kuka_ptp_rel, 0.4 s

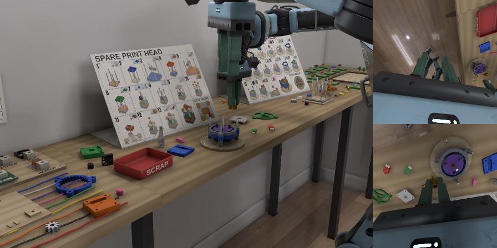R joints 102 22 -90 98 -97 88 106, 462 -60 124, 0 0 -100, 49 87 0, 13. L joints 122 71 -83 114 -78 106 -101, 405 369 301, 0 0 -100, 57 -82 0, 33. Torso joints 465. Base. Camera 271 1126 429, 26 -92 -30, -96 -28 0

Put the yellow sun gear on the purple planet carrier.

R: PTP_REL {A1 -0.13, A2 -8.11, A3 -0.02, A4 -9.30, A5 -0.22, A6 -0.12, A7 -4.36}
R: GRIP(0.0)
L: PTP_REL {A1 0.03, A2 -0.09, A3 0.01, A4 0.05, A5 0.03, A6 0.03, A7 0.15}
